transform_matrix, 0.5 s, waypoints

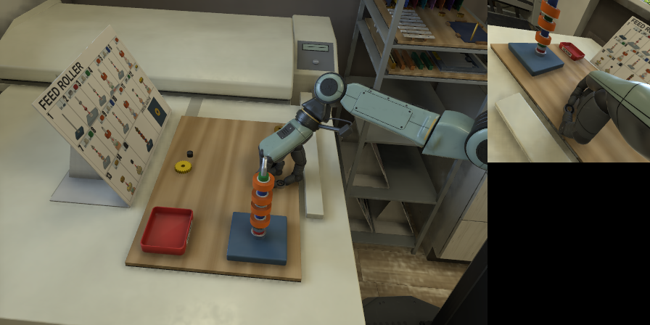R 509 -167 9, 0 14 -99, 97 25 3, 8, tips 22 36 128, 24 73 130, 8 52 85, -13 49 75. Base. Camera 660 532 663, -7 -77 -64, -100 6 3
matrix: -0.254 0.967 -0.003 0.509 0.957 0.252 0.142 -0.167 0.138 0.033 -0.990 0.009; gripper: 0.008; thumb: 0.022 0.036 0.128; index: 0.024 0.073 0.130; middle: 0.008 0.052 0.085; ring: -0.013 0.049 0.075
base: 0.000 0.000 0.000

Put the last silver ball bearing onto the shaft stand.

matrix: -0.254 0.967 -0.003 0.510 0.957 0.252 0.144 -0.165 0.140 0.034 -0.990 0.029; gripper: 0.000; thumb: 0.023 0.040 0.127; index: 0.025 0.068 0.128; middle: 0.008 0.052 0.077; ring: -0.013 0.050 0.069
